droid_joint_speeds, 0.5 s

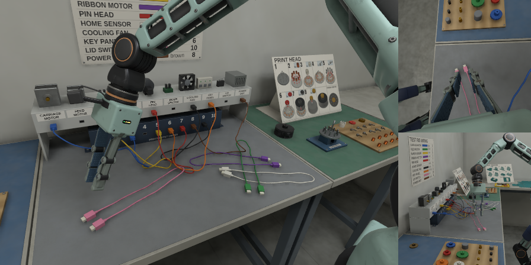R joints 31 52 51 99 -20 42 -71, 535 159 908, -2 42 -91, 100 4 -1, 25. Torso joints 371. Base. Camera 86 258 1263, 66 -58 -49, -63 -77 6

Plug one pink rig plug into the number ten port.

[-0.03, 0.02, -0.02, 0.01, -0.02, -0.05, 0.01, 0.82, 0.000, 0.000, 0.000, 0.000]
